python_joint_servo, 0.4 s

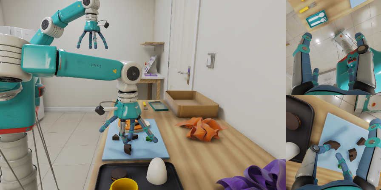R joints 104 100 -106 90 108 -81 -40, 423 -561 54, 1 0 -100, 69 72 0, 21, tips 0 -17 123, 96 0 108, 0 17 124, -92 0 112. L joints 150 11 -119 34 -18 108 -42, 416 -51 344, 0 0 -100, 0 -100 0, 126, tips 0 73 123, 73 0 123, 0 -73 123, -73 0 123. Torso joints 333. Base. Camera 229 -1073 332, 42 88 -24, 90 -43 2
right.servo_j([1.810, 1.738, -1.854, 1.575, 1.888, -1.406, -0.694])
right.gripper.move(0.021)
right.move_thumb(0.000, -0.017, 0.123)
right.move_index(0.096, 0.000, 0.108)
right.move_middle(0.000, 0.017, 0.124)
right.move_ring(-0.092, 0.000, 0.112)
left.servo_j([2.626, 0.197, -2.073, 0.587, -0.309, 1.881, -0.738])
left.gripper.move(0.126)
left.move_thumb(0.000, 0.073, 0.123)
left.move_index(0.073, 0.000, 0.123)
left.move_middle(0.000, -0.073, 0.123)
left.move_ring(-0.073, 0.000, 0.123)
torso.move(0.333)
base.move(0.000, 0.000, 0.000)

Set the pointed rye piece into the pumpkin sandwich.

right.servo_j([1.799, 1.738, -1.858, 1.576, 1.888, -1.392, -0.695])
right.gripper.move(0.043)
right.move_thumb(0.000, -0.028, 0.123)
right.move_middle(0.000, 0.028, 0.124)
right.move_ring(-0.096, 0.000, 0.108)
